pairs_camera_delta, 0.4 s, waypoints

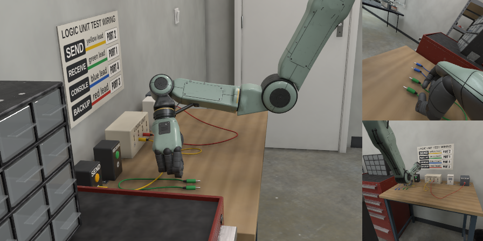R -4 155 1223, 20 93 31, -8 33 -94, 4, tips 22 39 129, 24 73 131, 8 52 89, -13 48 80. Base. Camera 1438, -4 -94 -33

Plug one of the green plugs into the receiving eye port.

position x=+0 y=+5 z=+1 rotation rx=+0.0 ry=+0.0 rz=+0.0 thumb thumb_x=+0 thumb_y=+0 thumb_z=+0 index index_x=+0 index_y=+0 index_z=+0 middle middle_x=+0 middle_y=+0 middle_z=+0 ring ring_x=+0 ring_y=+0 ring_z=-1 | base forward=+0 left=+0 turn_left=+0.0
